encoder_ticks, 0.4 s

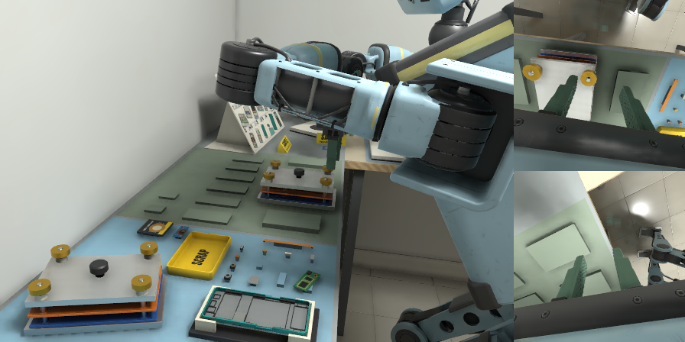R joints 129 71 -95 118 -87 90 128, 443 -355 885, 0 0 -100, -99 -14 0, 38. L joints 130 10 -92 117 -82 86 -60, 345 -21 899, 0 0 -100, -24 97 0, 60. Torso joints 344. Base. Camera 1 901 1221, 49 -80 -35, -85 -53 3
3514,2857,962,3386,1056,3076,3507,38,3531,2165,1004,3381,1111,3024,1367,60,344,0,0,2048

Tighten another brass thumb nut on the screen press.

3514,2857,962,3386,1056,3077,3506,38,3547,2266,1022,3519,1137,3031,1404,60,343,0,0,2048
